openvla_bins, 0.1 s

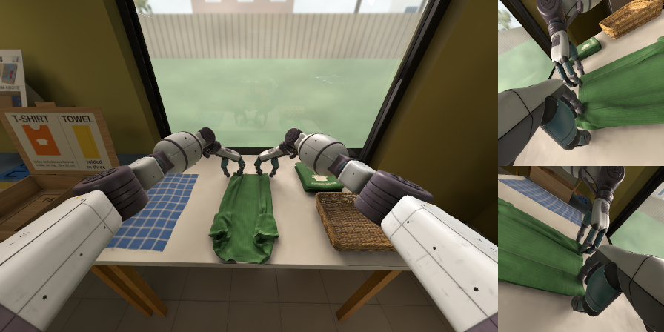R 92 39 913, -6 81 59, -96 -21 19, 40, tips 21 28 153, 30 88 155, 6 88 155. L -85 40 915, 5 82 58, -97 18 -17, 41, tips 22 -28 153, 30 -89 154, 5 -89 154. Base. Head 0 35. Camera 581, 0 -82 -57

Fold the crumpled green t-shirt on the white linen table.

129 123 121 128 128 128 86 128 128 128 128 128 128 128 128 128 127 123 121 128 128 128 87 128 128 128 128 128 128 128 128 128 128 128 128 128 128
